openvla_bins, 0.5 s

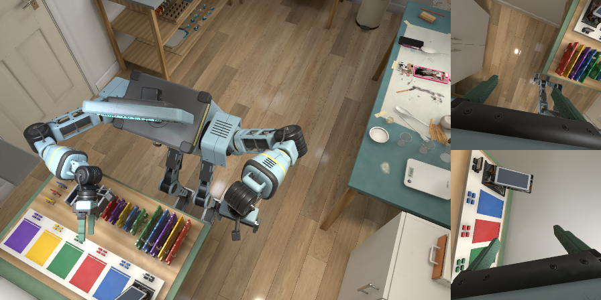R -489 298 1162, -1 100 -6, 15 -6 -99, 110. L 40 239 1081, -1 52 85, -94 -30 18, 110. Base. Camera 1417, -1 -51 -86

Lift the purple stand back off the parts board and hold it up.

128 128 128 128 128 128 255 158 133 146 124 101 110 255 128 128 128
